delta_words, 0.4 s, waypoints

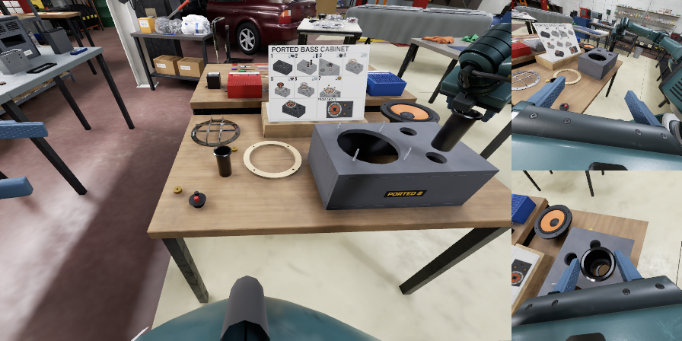R 514 231 467, 61 69 40, 53 2 -85, 63. L -287 161 205, 86 22 47, 47 5 -88, 110. Base. Head -2 43. Camera 534, 0 68 74, 100 0 0

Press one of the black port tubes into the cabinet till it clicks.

R right 1 down 6 tipaway 0 close 11 L right 0 B500500500
